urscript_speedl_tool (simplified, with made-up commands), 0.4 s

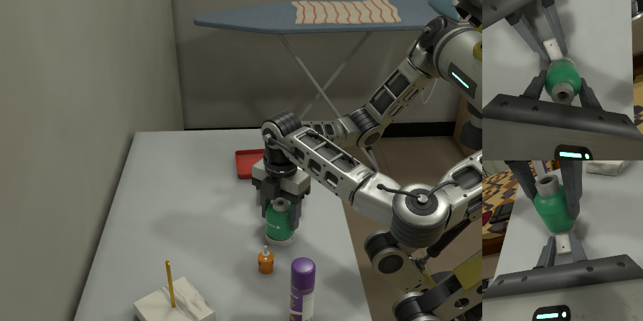R 62 749 919, -5 47 -88, -100 0 6, 27. L 59 712 870, -1 100 0, 79 0 -62, 59. Base. Camera 769, -2 55 84, 100 3 0

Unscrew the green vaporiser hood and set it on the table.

right: speedl(in_tool([0.000, 0.000, 0.000, 0.00, 0.00, 0.00]), a=5)
right: rq_move(213)
left: speedl(in_tool([0.001, 0.000, -0.001, -0.01, -0.01, -1.96]), a=5)
left: rq_move(136)
set_base([0.000, 0.000, 0.000])
